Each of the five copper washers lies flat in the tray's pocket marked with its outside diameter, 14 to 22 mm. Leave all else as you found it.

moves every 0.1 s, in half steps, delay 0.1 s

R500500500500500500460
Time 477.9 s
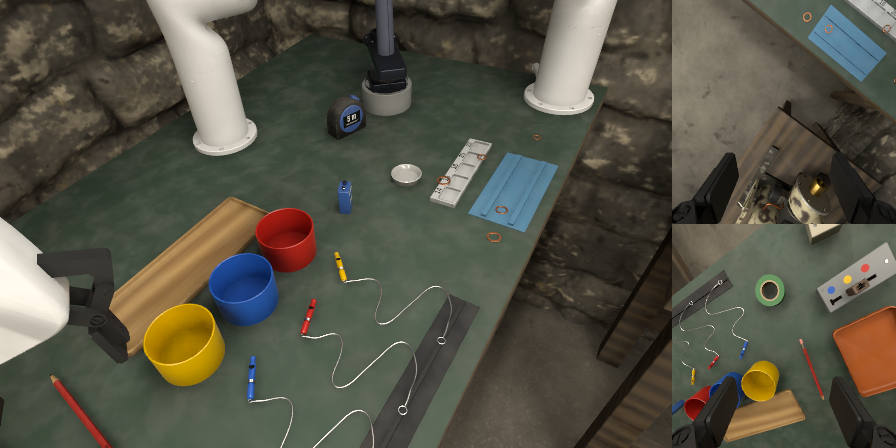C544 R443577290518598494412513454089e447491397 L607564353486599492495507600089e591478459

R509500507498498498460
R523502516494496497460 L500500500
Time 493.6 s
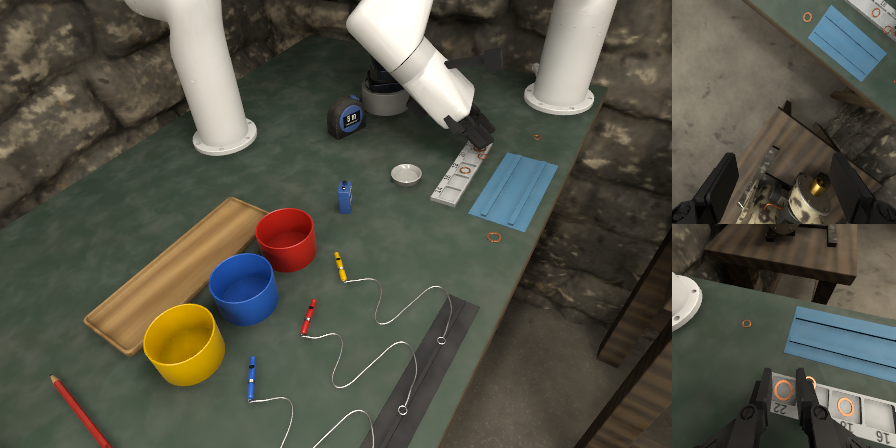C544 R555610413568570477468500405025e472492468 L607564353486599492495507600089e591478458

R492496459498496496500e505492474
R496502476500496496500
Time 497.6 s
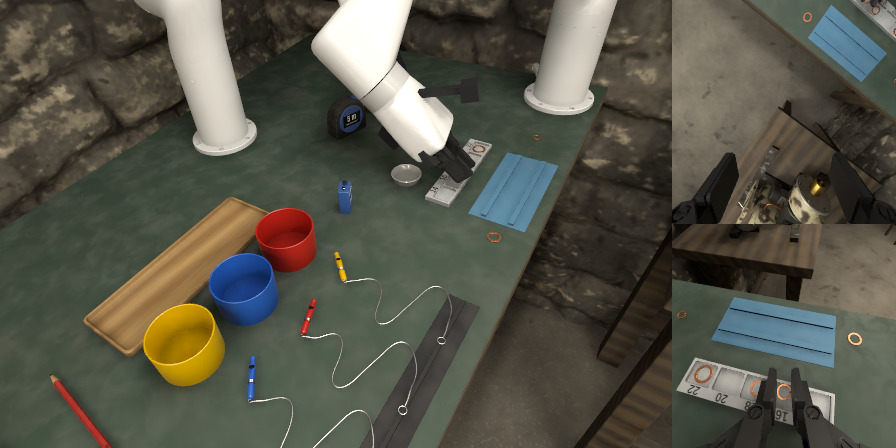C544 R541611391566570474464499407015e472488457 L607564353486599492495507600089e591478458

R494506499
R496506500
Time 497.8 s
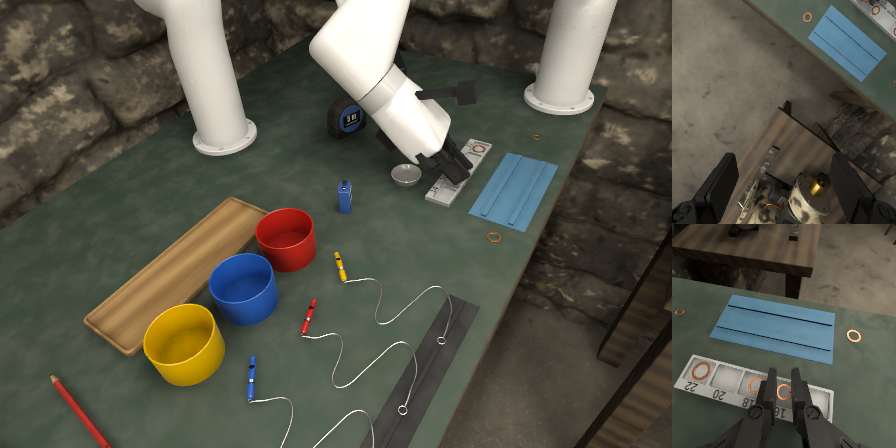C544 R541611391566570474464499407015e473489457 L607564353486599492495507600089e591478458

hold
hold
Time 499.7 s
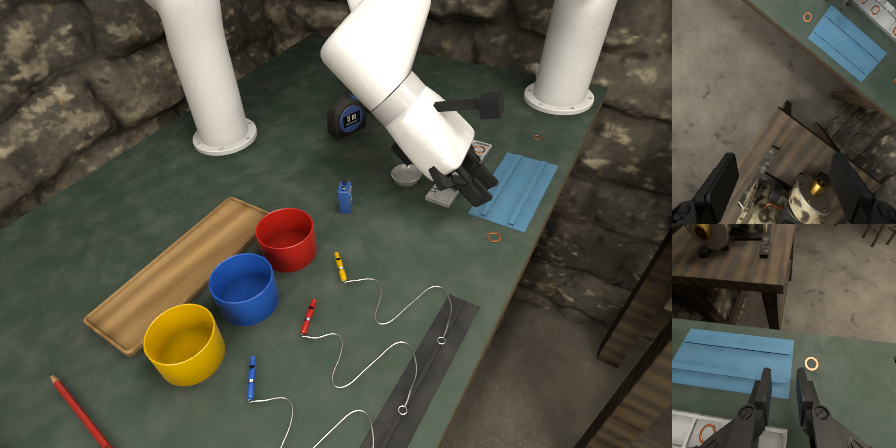C544 R545607371565568466454500411026e480493453 L607564353486599492495507600089e591478458

R510518457498508496500
R505516472498508498500
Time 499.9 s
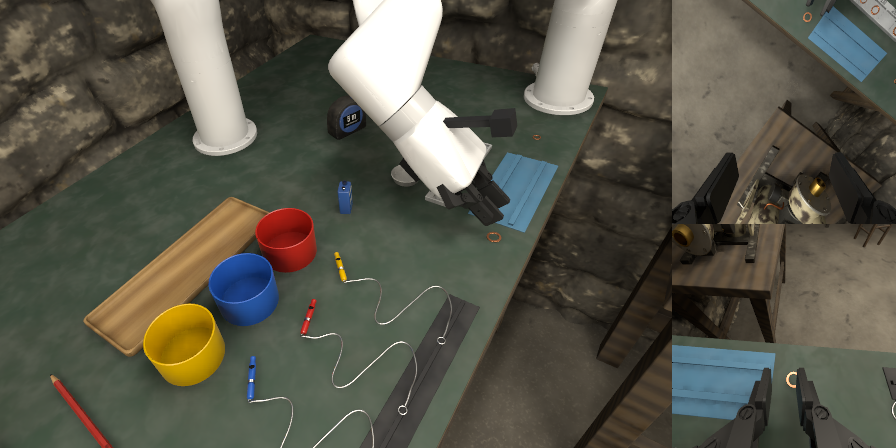C544 R547609364564567463450500413026e486496451 L607564353486599492495507600089e591478458

R503512488
hold
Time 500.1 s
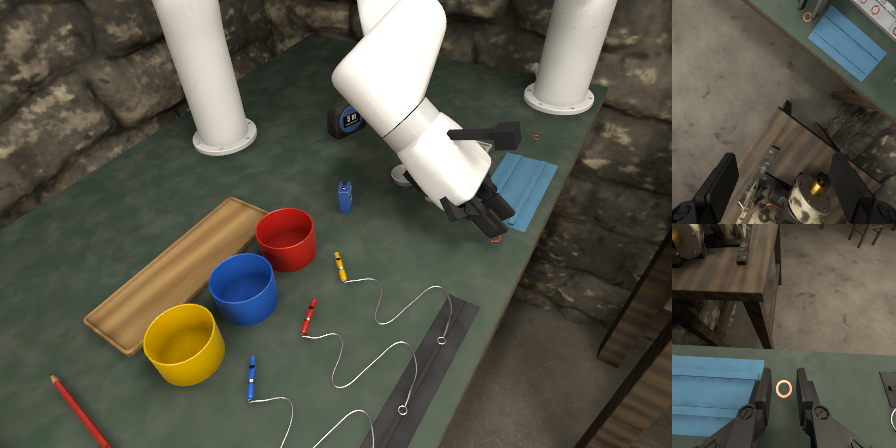C544 R547611360564566461448500415026e489499451 L607564353486599492495507600089e591478458

hold
hold
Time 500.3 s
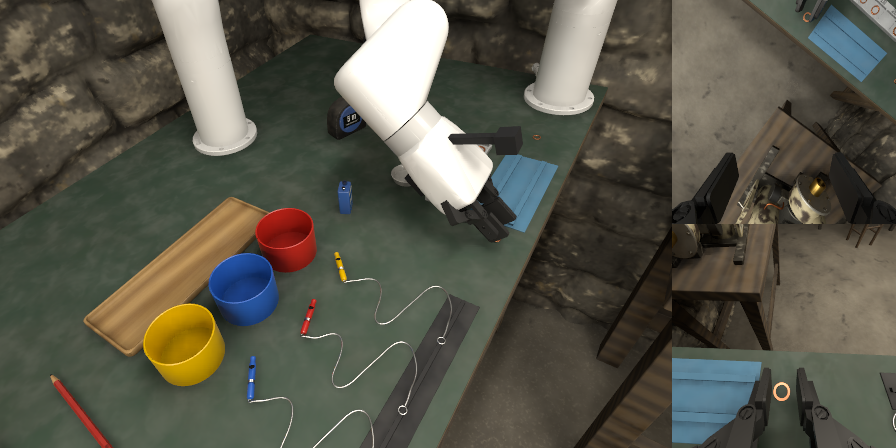C544 R548611360564566460447500415026e490500451 L607564353486599492495507600089e591478458

R500508502
R500516504
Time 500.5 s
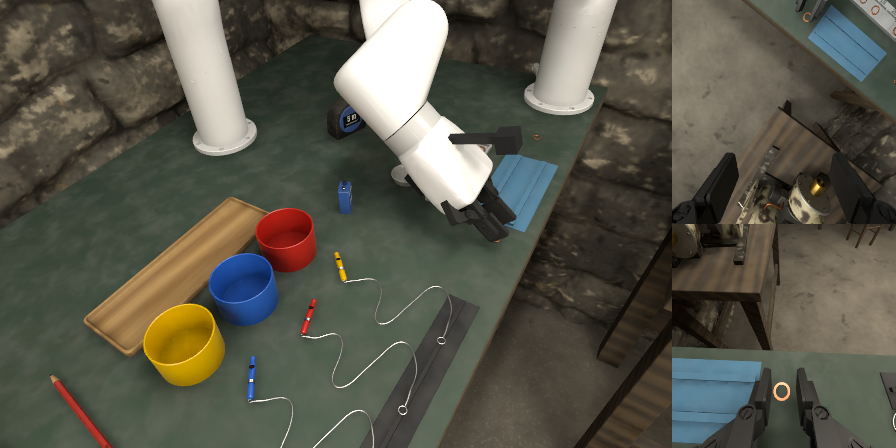C544 R548611360564566460447500415026e490500451 L607564353486599492495507600089e591478458

R500518504
R500512500
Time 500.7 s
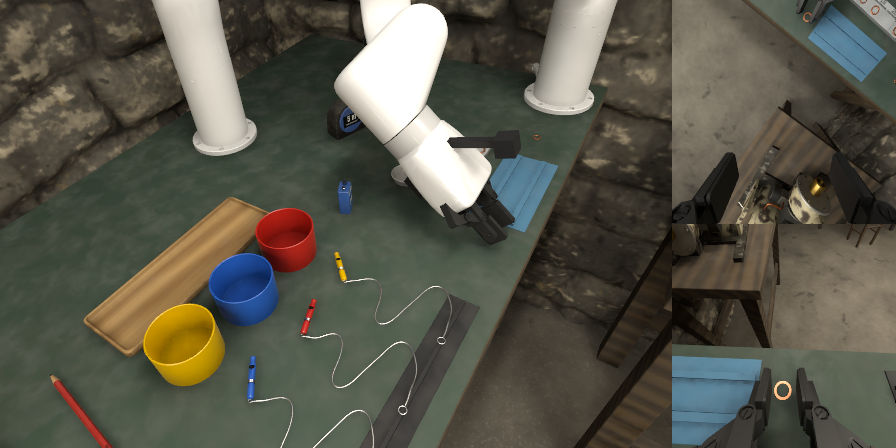C544 R548613360563566460447500415026e491501451 L607564353486599492495507600089e591478458

R502506500
hold
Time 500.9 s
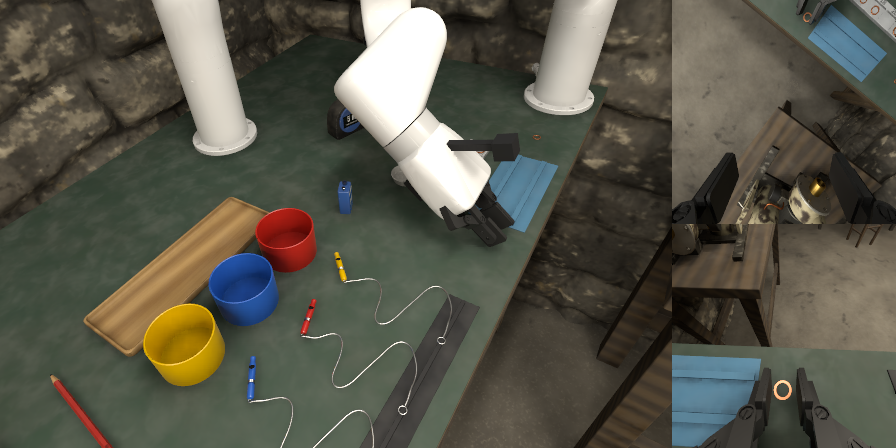C544 R547614360564566460447500415026e491502451 L607564353486599492495507600089e591478458

hold
R500504502500500500490
hold
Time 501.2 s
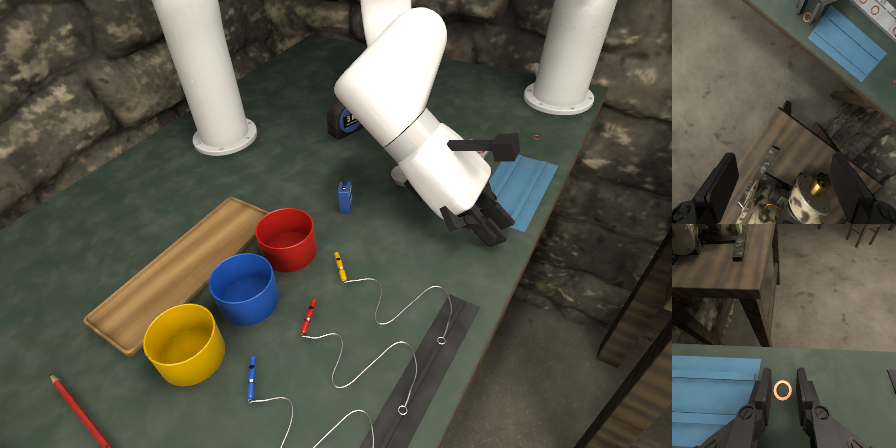C544 R548614360564566460447500415026e491502451 L607564353486599492495507600089e591478458

hold
hold
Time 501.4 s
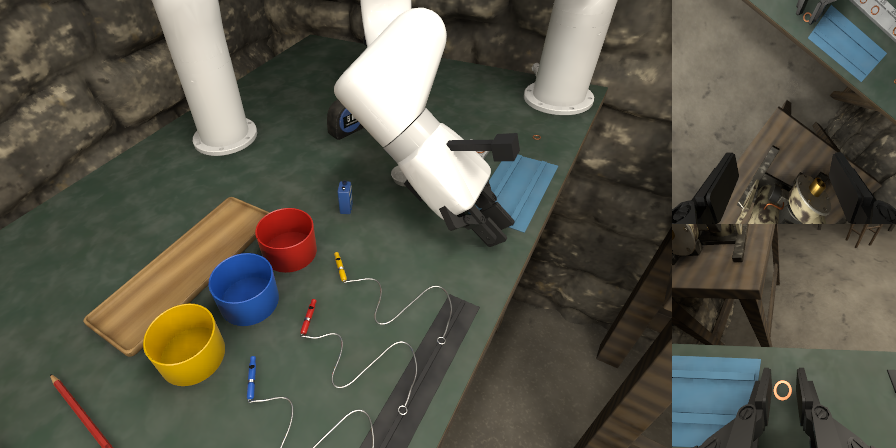C544 R548614360564566460447500415026e491502452 L607564353486599492495507600089e591478458

hold
hold
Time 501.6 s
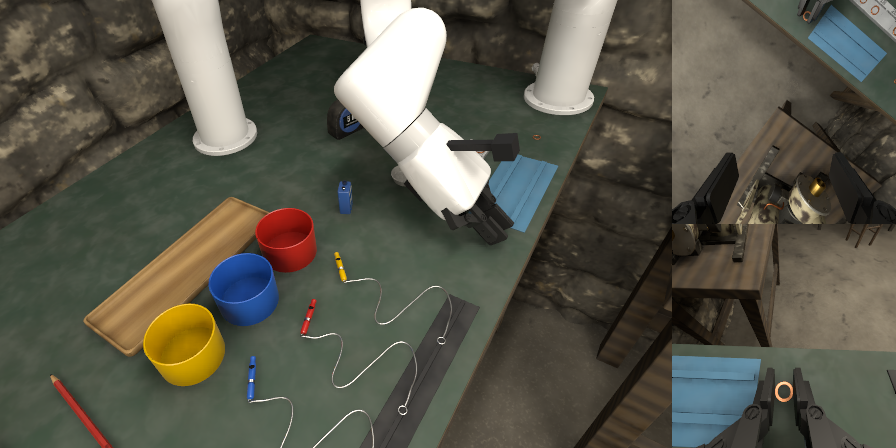C544 R547614360564566460447500415019e491502452 L607564353486599492495507600089e591478458

hold
hold
R502496502
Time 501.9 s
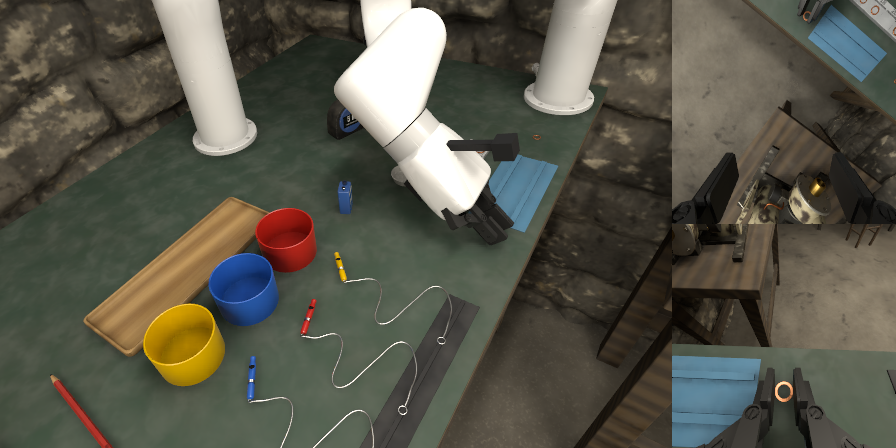C544 R547614360564566460447500415019e491502452 L607564353486599492495507600089e591478458

R501488506
R502476520502496502500
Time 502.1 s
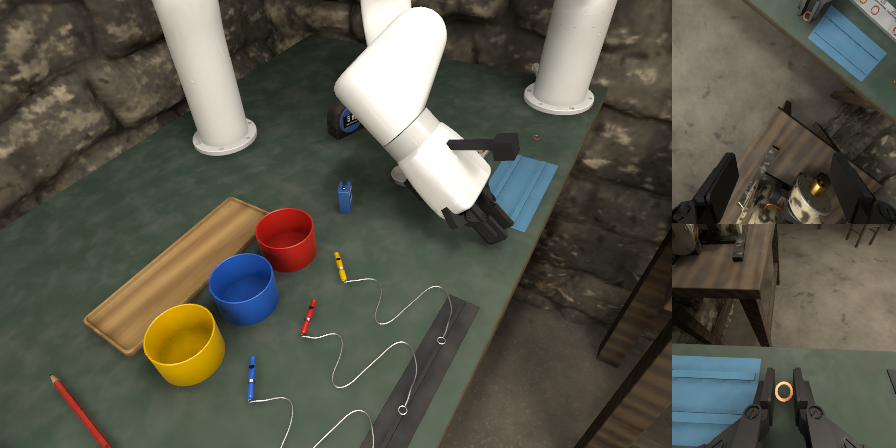C544 R548613360564566460447500415019e491502452 L607564353486599492495507600089e591478458

R502470540502494502496
R505472567502494502509
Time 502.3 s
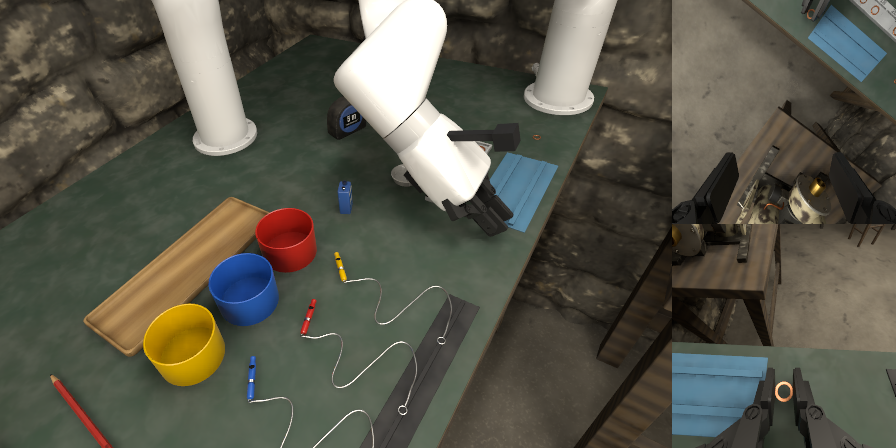C544 R548612362564567461448500415018e489500452 L607564353486599492495507600089e591478458

R505480587502496502500e449466527
R505488597500496502500e453472532
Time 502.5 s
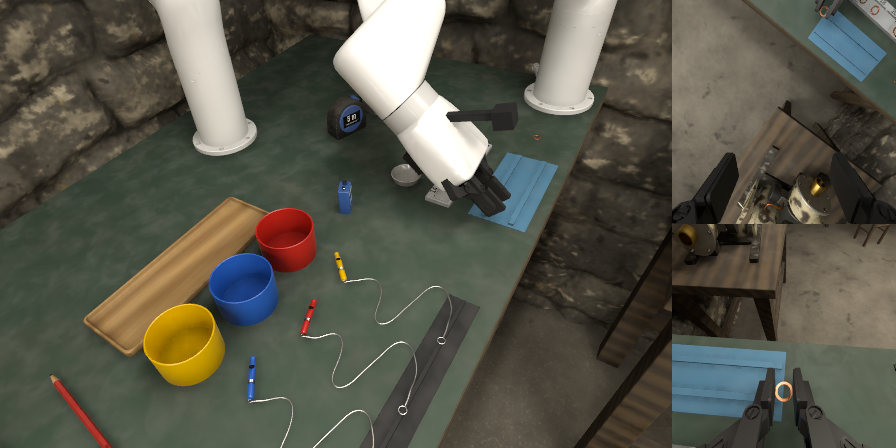C544 R548608369564567463450500413018e484496454 L607564353485599492495507600089e591478458

R504494599500494502500e458482536
R506502601502494502500
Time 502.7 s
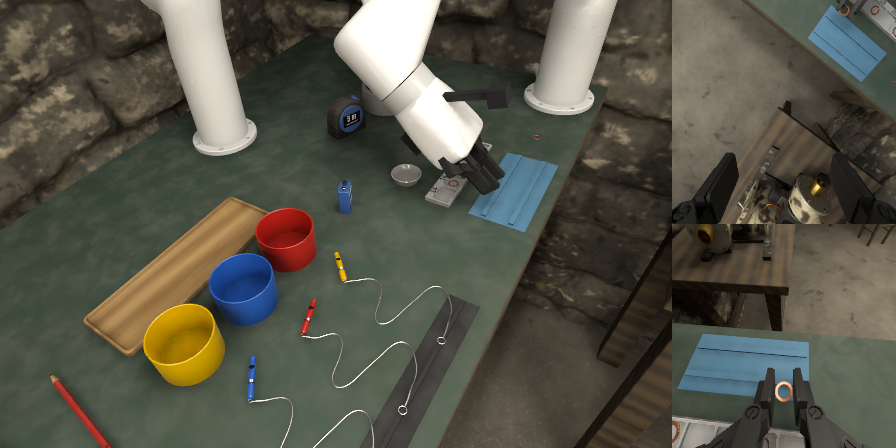C544 R549607381564568465452500412019e479492457 L607564353485599493495507600089e591478458

R507506597502494502500
R504512583502494504500
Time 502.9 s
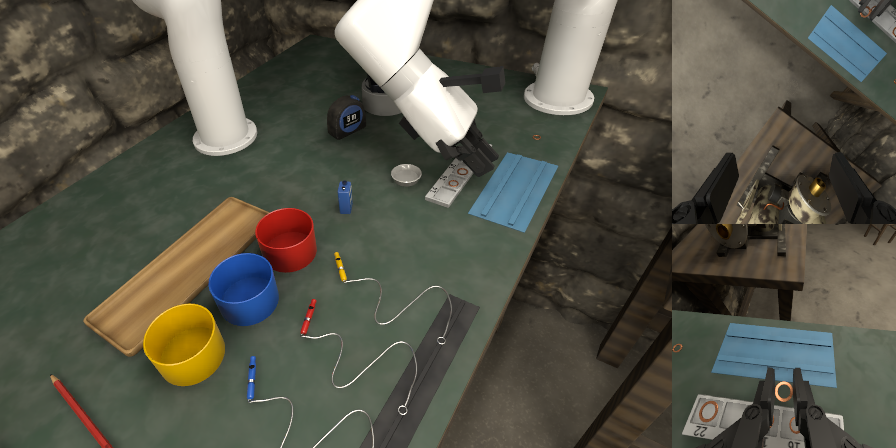C544 R549607392565569467454500411019e475491461 L607564353485599493495507600089e591478458

R504514563
R504512543502496502500
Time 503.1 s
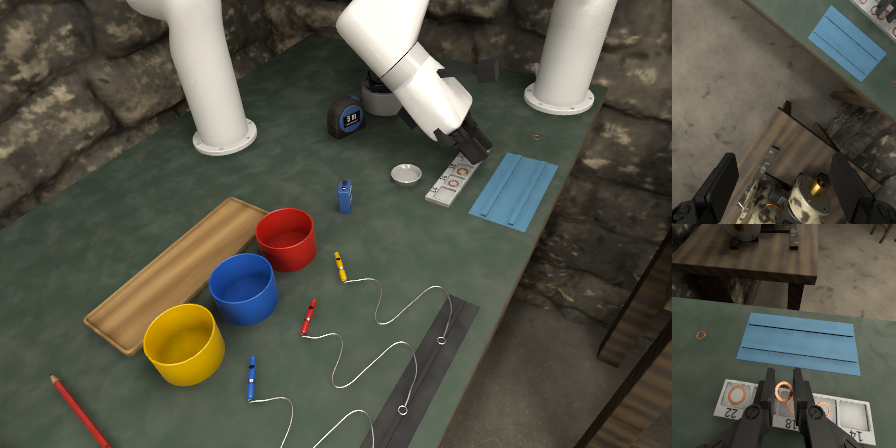C544 R549608400564570468456500410019e473491465 L607564353485599493495507600089e591478458

R501512526
R501508508
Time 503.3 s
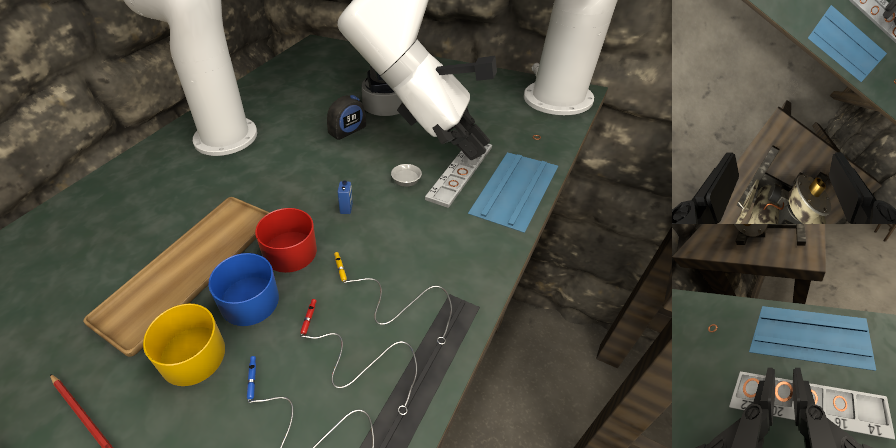C544 R550609404564570469456500410019e472492468 L607564353485599492495507600089e591478458

R500504504500498500500
hold
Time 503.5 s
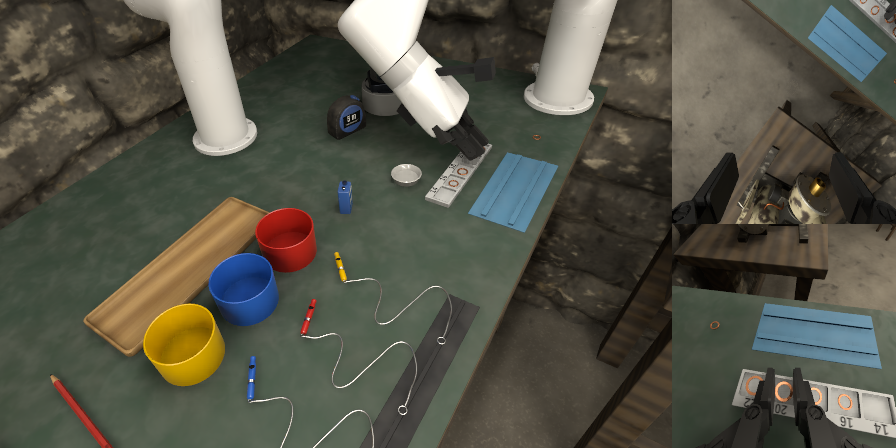C544 R550610405564570469457500410019e472493469 L607564353486599492495507600089e591478458

hold
hold
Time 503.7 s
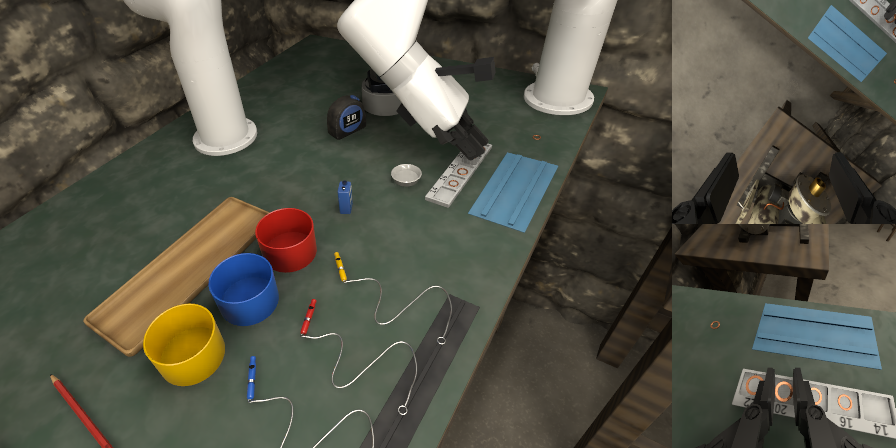C544 R550610405564570470458500409019e472493469 L607564353486599492495507600089e591478458

R500504498
R500508498
R500510500
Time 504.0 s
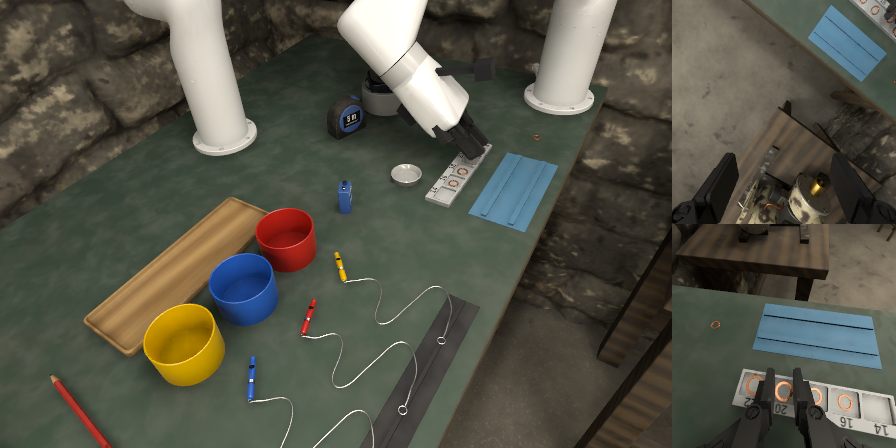C544 R550610405564570470458500409019e472493469 L607564353486599492495507600089e591478458

R500506502
hold
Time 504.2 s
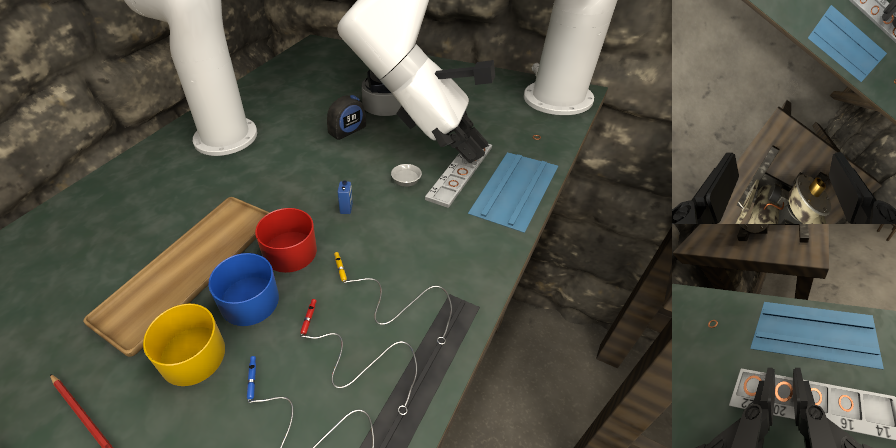C544 R550611405564570470458500409019e473493469 L607564353486599492495507600089e591478458

hold
R500500500500500500510
R500500500500500500504
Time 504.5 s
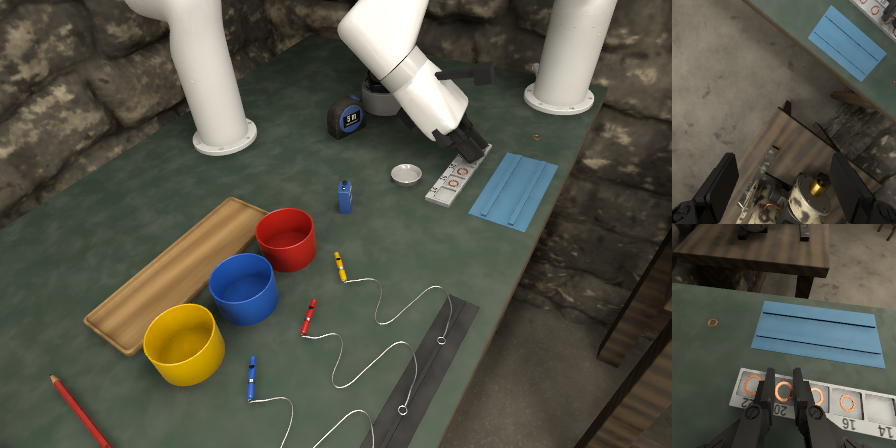C544 R550612405564570470458500409019e473494469 L607564353486599492495507600089e591478458

R500496500
R502488500
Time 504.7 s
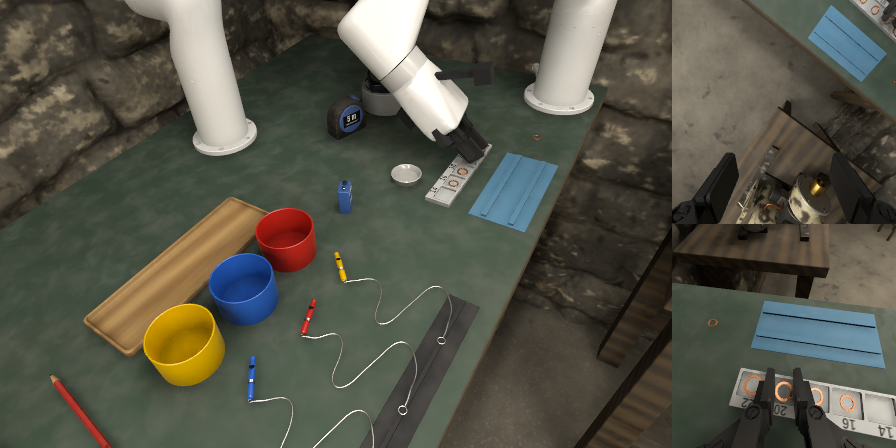C544 R550612405564570470458500409019e473494469 L607564353486599492495507600089e591478458

R514480505500496498500e489488487
R533476515498492498500e493490487
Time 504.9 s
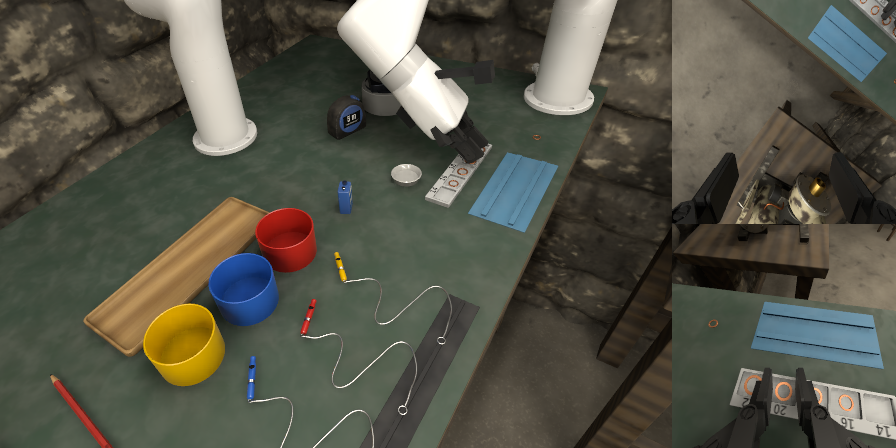C544 R550611405564570470458500409024e473493469 L607564353486599492495507600089e591478458

R554480525498490498500
R577488538498488496500
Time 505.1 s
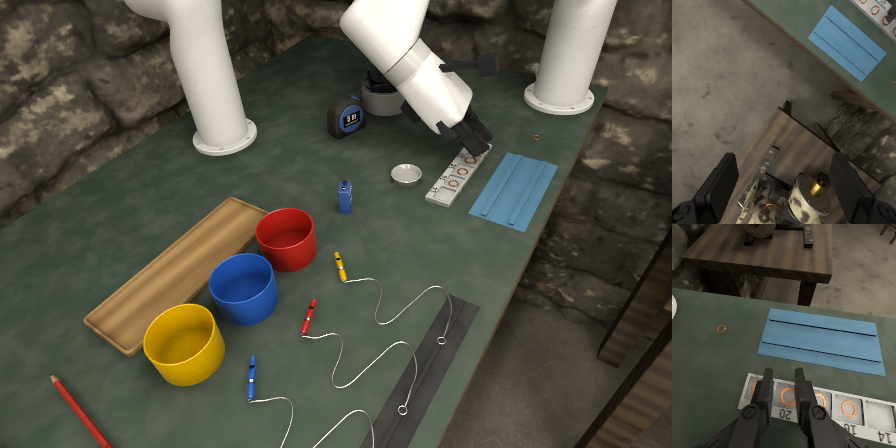C544 R553608406566569471460500408023e472492467 L607564353486599492495507600089e591478458

R588494541498488496500
R590502543498488496500e537530508
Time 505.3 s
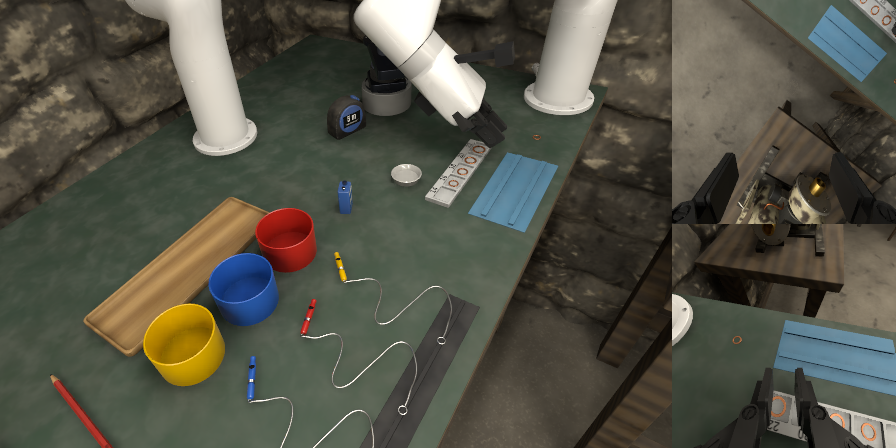C544 R561607410568568474464500407023e474493468 L607564353486599492495507600089e591478458

R581510538498488496500e538528500
R567516533500488496500e535524489
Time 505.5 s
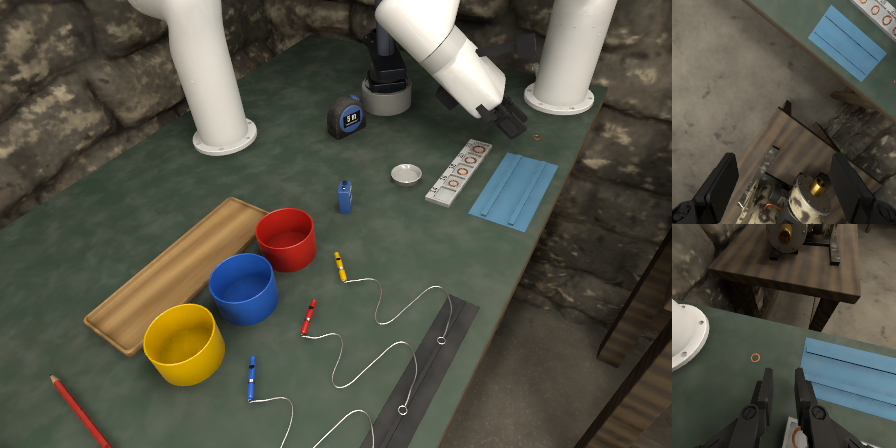C544 R570607414570567476468500405023e477496469 L607564353486599492495507600089e591478458

R546518521500490498500e528516485
R527516513500492498500e519510486
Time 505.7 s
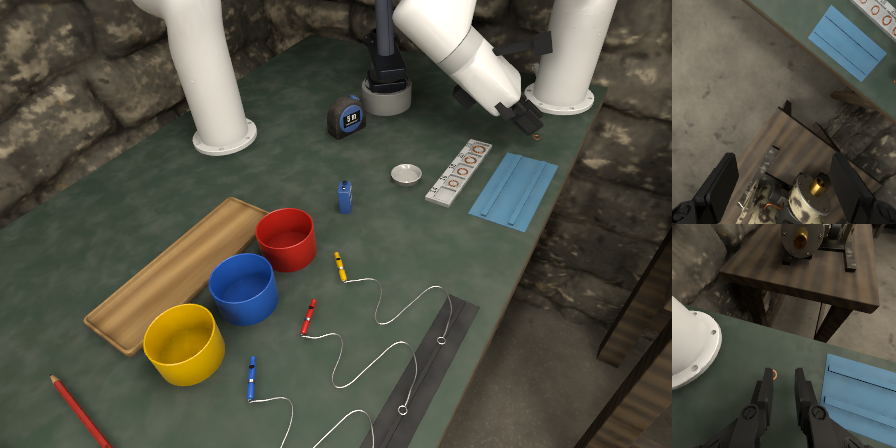C544 R576608417571567478471500404023e481499469 L607564353486599492495507600089e591478458

R513512507e511504491
R506506503500498498500e505502494
